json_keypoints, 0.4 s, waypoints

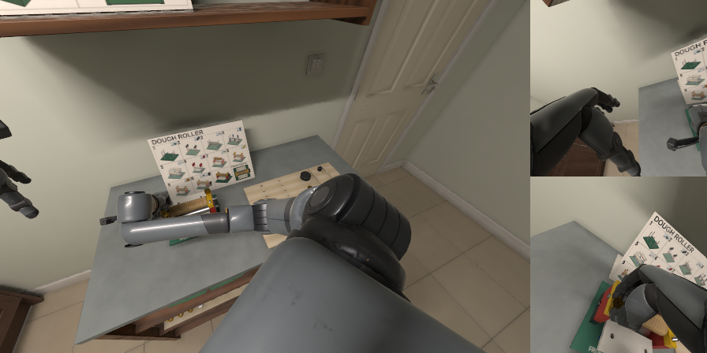R 613 -111 132, 1 2 -100, 80 -60 -1, 16, tips 17 32 123, 25 64 124, 6 64 124, -13 41 57. L 604 58 431, 0 0 -100, -100 0 0, 96, tips 17 13 122, 29 -106 123, 6 -107 125, -18 -107 121. Base. Head -53 47. Camera 99 -63 711, 41 -54 -73, -80 -61 0
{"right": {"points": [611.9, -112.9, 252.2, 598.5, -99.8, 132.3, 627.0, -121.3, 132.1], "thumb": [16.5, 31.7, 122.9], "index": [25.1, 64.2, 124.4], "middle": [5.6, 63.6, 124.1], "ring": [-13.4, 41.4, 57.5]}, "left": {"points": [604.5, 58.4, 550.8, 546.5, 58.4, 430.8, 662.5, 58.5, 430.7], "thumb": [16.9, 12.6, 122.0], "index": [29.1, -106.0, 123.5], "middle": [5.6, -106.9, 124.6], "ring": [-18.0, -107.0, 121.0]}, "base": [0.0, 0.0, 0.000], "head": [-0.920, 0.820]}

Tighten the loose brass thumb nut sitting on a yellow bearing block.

{"right": {"points": [611.8, -111.1, 253.1, 609.9, -100.7, 133.2, 615.9, -120.6, 133.1], "thumb": [18.8, 48.5, 117.6], "index": [24.2, 53.8, 121.6], "middle": [5.6, 54.2, 120.2], "ring": [-13.2, 41.2, 57.6]}, "left": {"points": [604.1, 57.8, 550.3, 546.1, 57.8, 430.3, 662.1, 57.8, 430.3]}, "base": [0.0, 0.0, -0.001], "head": [-0.917, 0.820]}
